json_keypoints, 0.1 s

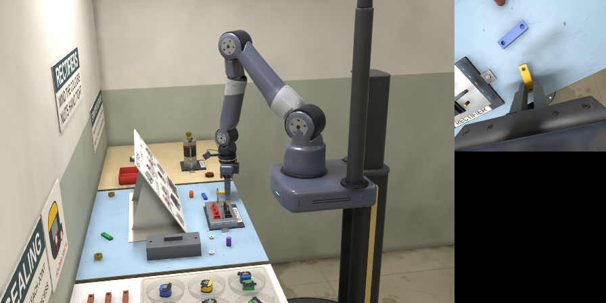R 301 -202 27, 1 -1 -100, -22 -97 0, 13. Base. Camera 562 1568 771, -14 -94 -31, -99 15 -2
{"arm": {"points": [300.4, -200.9, 147.2, 305.2, -185.4, 27.2, 297.8, -217.7, 27.3]}, "base": [0.0, 0.0, 0.000]}

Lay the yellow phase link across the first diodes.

{"arm": {"points": [305.3, -174.0, 179.4, 308.3, -164.8, 59.3, 304.3, -184.4, 59.4]}, "base": [-0.1, 0.1, 0.000]}
